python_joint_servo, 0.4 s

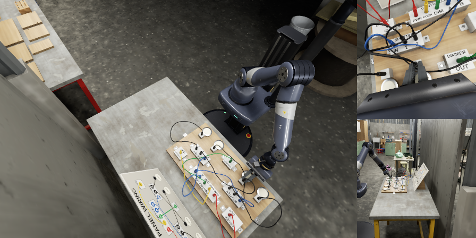R joints -58 46 90 -54 37 100, 430 385 67, 57 0 -82, 0 -100 0, 10. Torso joints 530. Base. Camera 841 326 1008, -32 -39 -87, -80 60 3
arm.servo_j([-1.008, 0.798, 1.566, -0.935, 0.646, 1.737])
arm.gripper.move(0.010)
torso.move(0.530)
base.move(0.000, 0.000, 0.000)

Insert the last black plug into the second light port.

arm.servo_j([-1.001, 0.837, 1.562, -0.969, 0.613, 1.779])
arm.gripper.move(0.000)
